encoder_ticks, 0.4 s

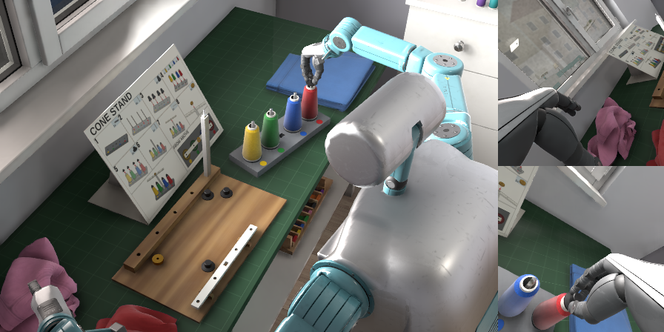R joints 85 69 -73 69 70 -55 23, 604 -567 895, 0 0 -100, 94 -34 0, 9, tips 14 35 124, 24 57 126, 6 59 125. L joints 24 52 28 105 76 -80 -18, 515 459 996, 34 -14 -93, -88 31 -36, 96, tips 15 12 123, 21 -106 124, 4 -106 125. Torso joints 226. Base. Camera -173 812 2034, 43 -59 -69, -81 -59 0
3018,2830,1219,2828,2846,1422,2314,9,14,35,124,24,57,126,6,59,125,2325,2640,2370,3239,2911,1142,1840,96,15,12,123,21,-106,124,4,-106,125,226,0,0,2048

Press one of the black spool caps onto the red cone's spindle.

3013,2827,1218,2823,2846,1429,2314,0,17,45,121,22,51,124,6,54,123,2325,2640,2370,3238,2911,1142,1840,96,15,12,123,21,-106,124,4,-106,125,226,0,0,2048
